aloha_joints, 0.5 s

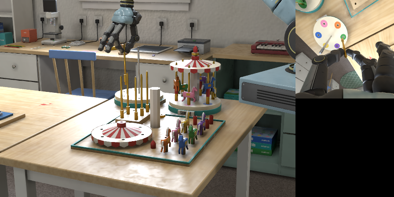R joints 11 49 25 67 -14 66 -68, 891 67 255, 1 10 -99, 17 98 10, 2, tips 0 -13 175, 30 99 174, 0 12 178, -30 101 174. Torso joints 484. Base. Camera -646 1410 575, 70 -67 -26, -70 -72 -1
[0.187, 0.848, 0.440, 1.178, -0.247, 1.159, -1.185, 0.01, 0.000, -0.013, 0.175, 0.030, 0.099, 0.174, 0.000, 0.012, 0.178, -0.030, 0.101, 0.174, 0.484, 0.000, 0.000, 0.000]

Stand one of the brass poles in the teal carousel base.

[0.277, 0.975, 0.442, 0.978, -0.280, 1.236, -1.322, 0.00, 0.000, -0.002, 0.171, 0.030, 0.095, 0.176, 0.000, -0.006, 0.170, -0.030, 0.095, 0.176, 0.482, 0.000, 0.000, 0.000]
